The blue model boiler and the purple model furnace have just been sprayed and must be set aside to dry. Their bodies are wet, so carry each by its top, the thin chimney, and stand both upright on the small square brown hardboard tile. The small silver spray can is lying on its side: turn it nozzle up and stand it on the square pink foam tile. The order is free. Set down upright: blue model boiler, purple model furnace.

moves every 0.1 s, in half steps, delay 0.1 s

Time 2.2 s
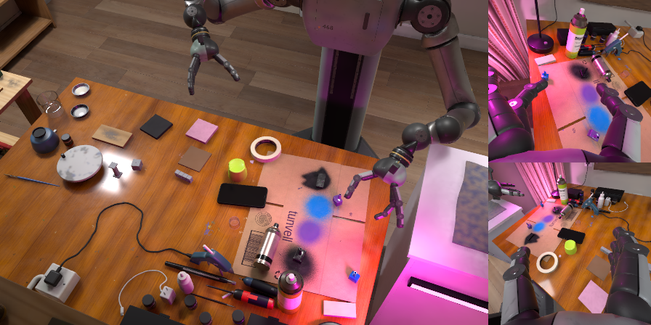C554 R468734504524546414403505475126t500425645i523574647m500574647r477574647e465747620 L572762396444552435420487559073t500551645i523398629m500460647r477398629e659766484

L476538405515464481500t500491500m500512500e378506468
L478542413513468480500t500491500m500505500e410488466
L480550423513472480500t500491500m500506500
L488552439507476483500t500490500m500504500
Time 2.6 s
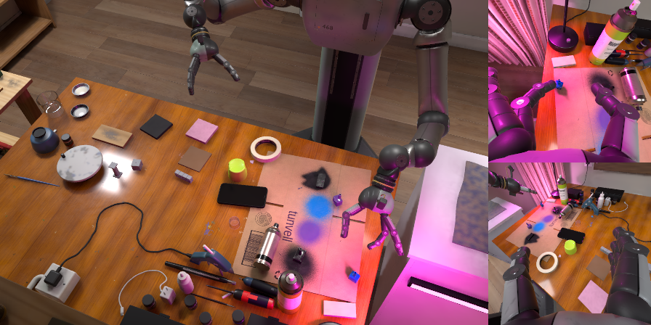C554 R467734504524546414403505475126t500425645i523574647m500574647r477574647e465747620 L567771378465564431409492540054t500543645i523398629m500471647r477398629e641766479

L494548456503482488500t500489500
L501540475501490493500t500488500
L502526490t500496499i500500501m500507498r500500501
L503512501t500488497i500502502m500521493r500502502
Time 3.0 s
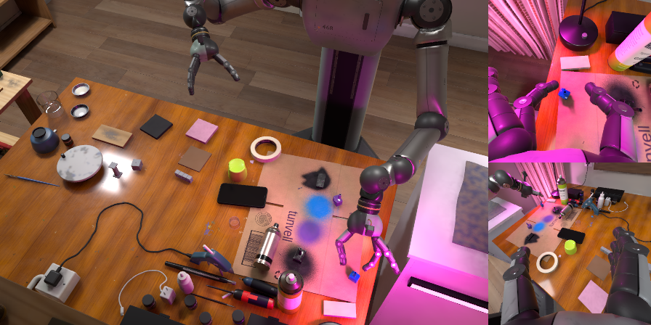C554 R468734504524546414403505475126t500425645i523574647m500574647r477574647e465747620 L566782368481570431404500527038t500531645i523398629m500475647r477398629e637760471

Lt500498500i500500501m500499500r500500501
L503500501500500500500t500496500m500501500
Lt500500501m500488503
hold
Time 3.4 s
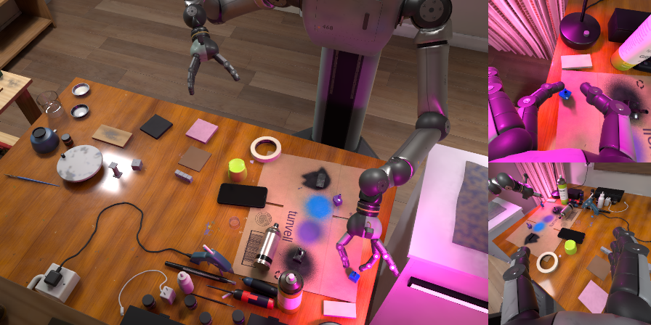C554 R468734504524546414403505475126t500425645i523574647m500574647r477574647e465747620 L566783368481569431404500527027t500526644i523398629m500482645r477398629e638760472

hold
hold
L504496503
hold
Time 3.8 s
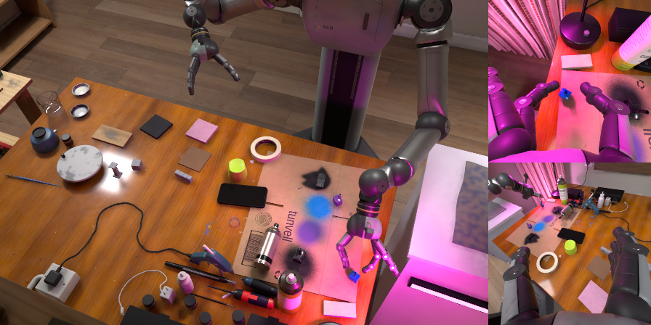C554 R468734504524546414403505475126t500425645i523574647m500574647r477574647e465747620 L566783368481570431404500527033t500526645i523397629m500476646r477397629e638760472

hold
hold
L503504501500498500500t500497500m500503500
L505512502t500496500m500504500
L507522501500496500500t500496500
